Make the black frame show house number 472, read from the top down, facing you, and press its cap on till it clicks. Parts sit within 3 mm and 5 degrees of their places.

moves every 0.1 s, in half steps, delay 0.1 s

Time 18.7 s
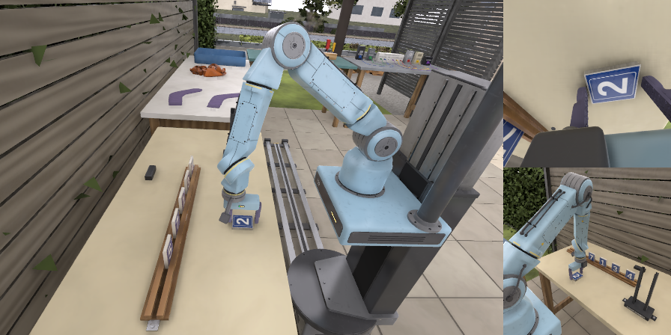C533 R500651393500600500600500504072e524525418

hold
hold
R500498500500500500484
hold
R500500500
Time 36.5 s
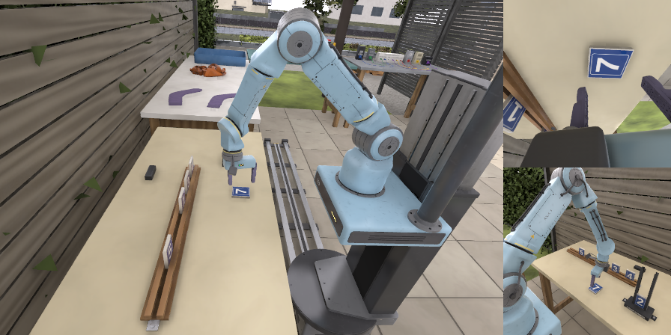C533 R497638429501600496599500514072e531517411

R497514516513530502500
R498516511507512502500
hold
hold
hold
R503516501499502498500
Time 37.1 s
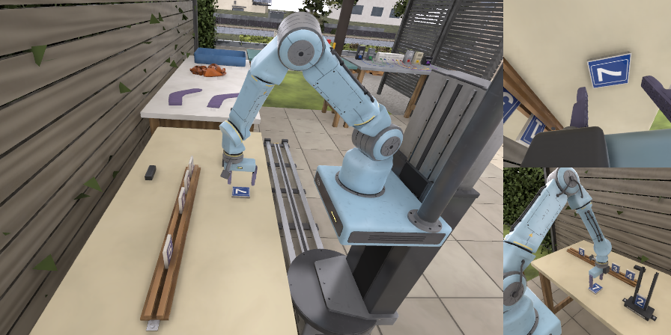C533 R496640431499600500600501505072e530519407

R505530502e484522501
R503536503
R503534501
R501528502
R500520500
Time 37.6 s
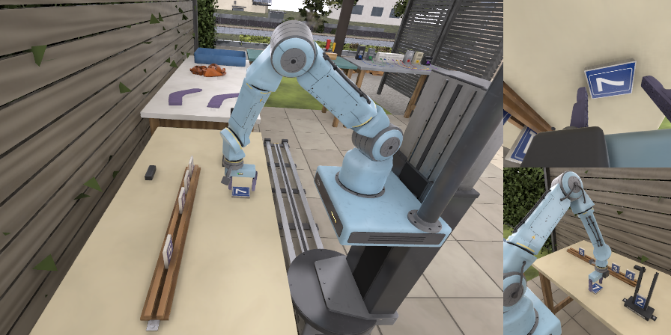C533 R497649432500600500600500504072e526525408

hold
hold
R500500500
R500500500500500500484
hold
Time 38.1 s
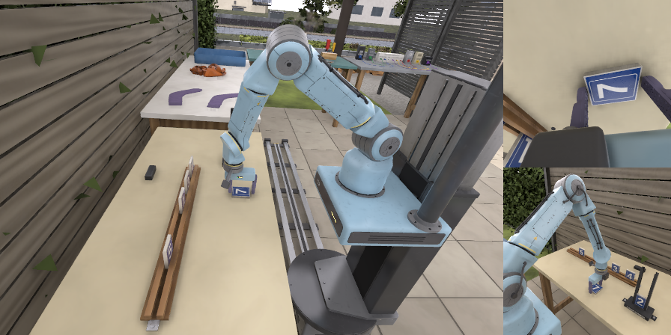C533 R497650431500600500600500504069e525526409

hold
hold
hold
hold
R500488500
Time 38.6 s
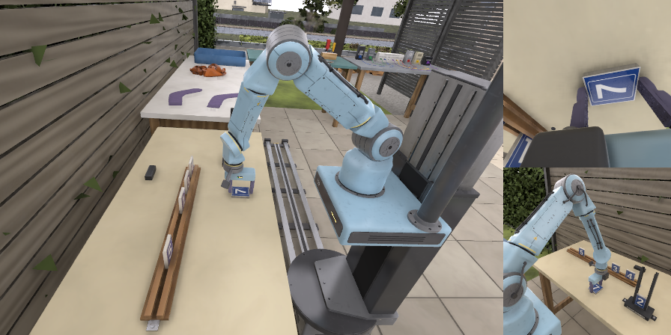C533 R497650431500600500600500504065e525526409

R500468500
R502454499
R502454499
R500468500
R500486500
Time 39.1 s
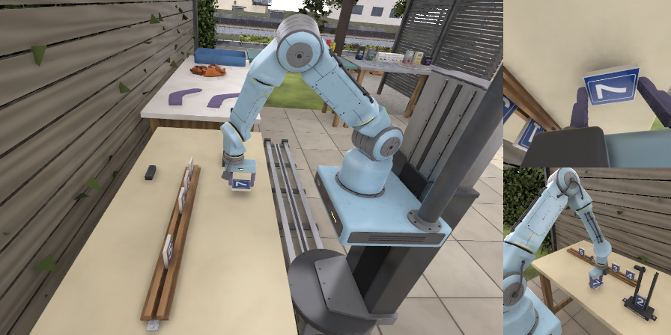C533 R497640431500600500600500504065e531519406

hold
hold
R500476506497502503500
R500450513489502506500
R502424523475504513500
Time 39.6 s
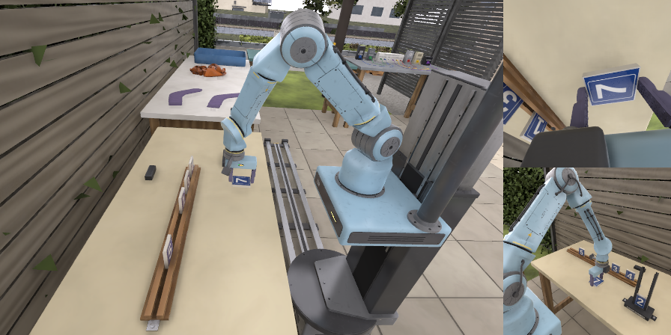C533 R497633433497600494600504502065e534515409

R499412534463504521500
R499408540457502530500e558438607
R497412541456502537500e555454585
R495418542461502545500e552464575
R495418546467502556500e554470576
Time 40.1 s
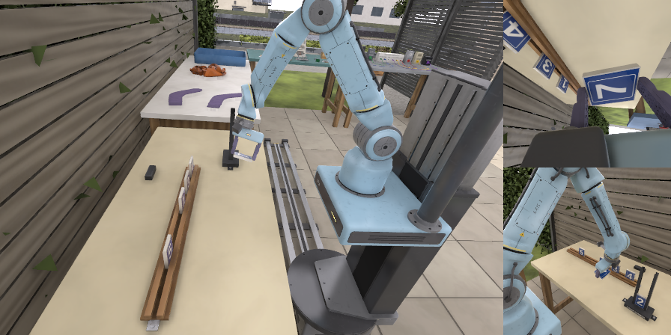C533 R497610443465584459593535492065e549500434

R494418549473506562500
R494422551484510565500
R495426553494512568500
R496426556503516569500
R496424563514522569500
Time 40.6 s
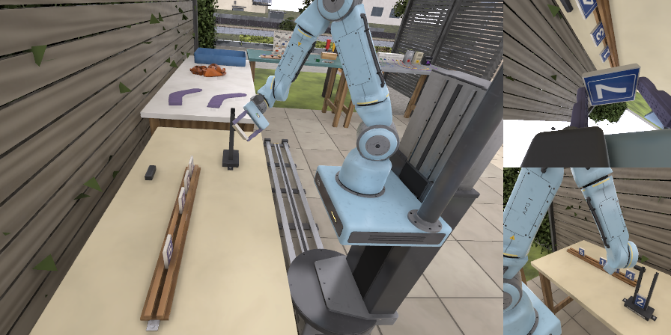C533 R495589458419543459554582479065e561495449

R501420570524528570500
R502418578532534567500
R502422584534534556500
R501430589532530542500
R495462578519520525500
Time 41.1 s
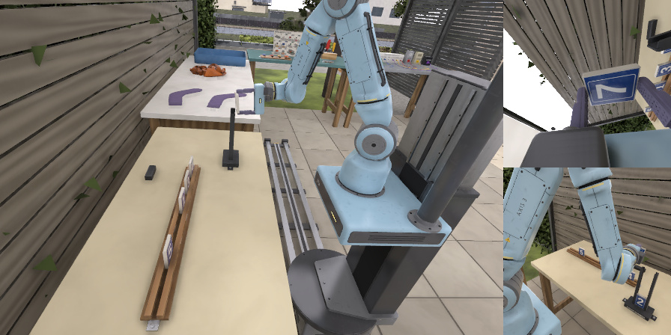C533 R494570478401504489504600496065e566494455

R489500561508508510500
R486524539
R487532517
R492524503
R496512499
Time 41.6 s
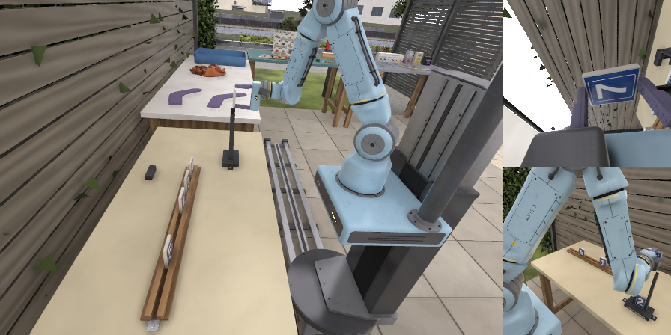C533 R491574487400500493500600499065e559500462

hold
hold
hold
R501512502
R499526503499500498500
R497530503
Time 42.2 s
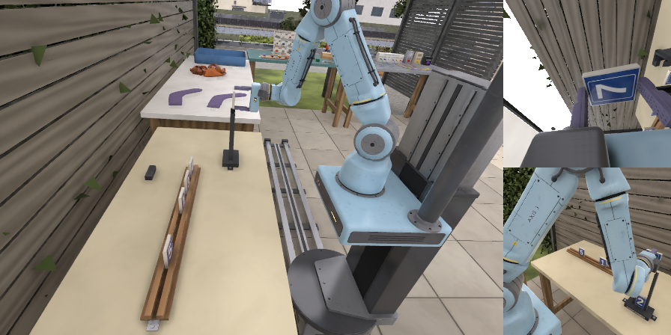C533 R491576487400500493500600499065e557502463

R498526501
R501534502
R501544502
R500554500
R500560500
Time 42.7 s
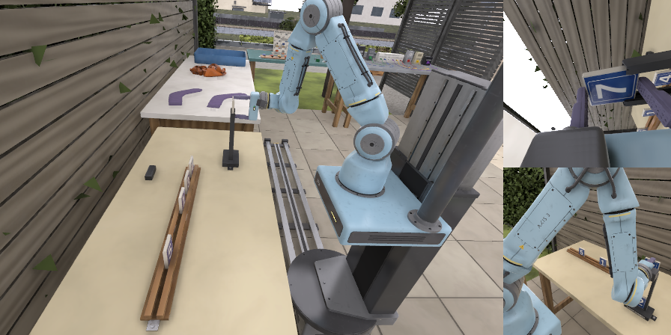C533 R491588487400501493501600499065e551509470

R498564501
R499564503
R500564500
R500562500500502500500
R501552502
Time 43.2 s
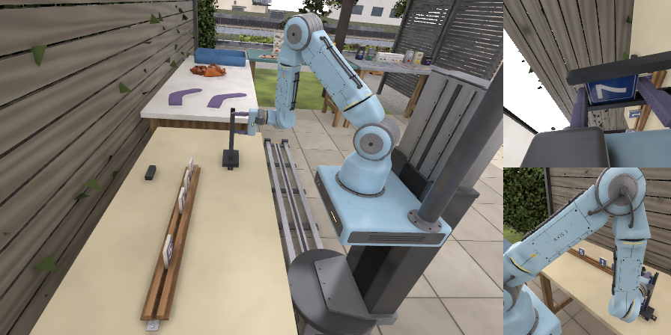C533 R491605487400500493500600499065e542524480

R499540503
R499520503
hold
hold
hold
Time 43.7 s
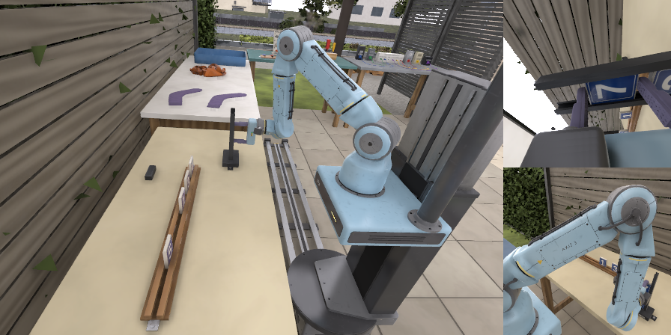C533 R491610487400501493501600499065e540529483

R501498502502500499510
R501498502502500499504
hold
hold
R511500500
R530500500
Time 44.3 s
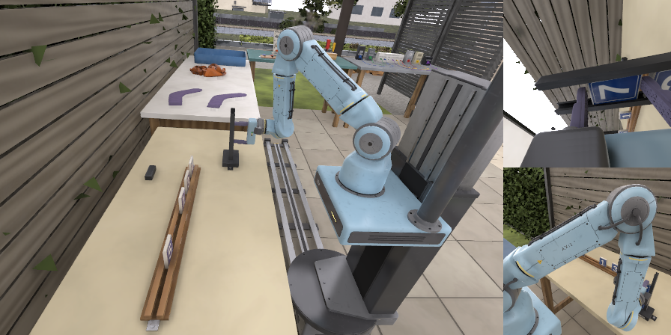C533 R491610487400501493501600500069e541529483

R543494489501496496503
R544482468502488489500
R531478438510474475500
R520482411519458457500
R507488398528446448500
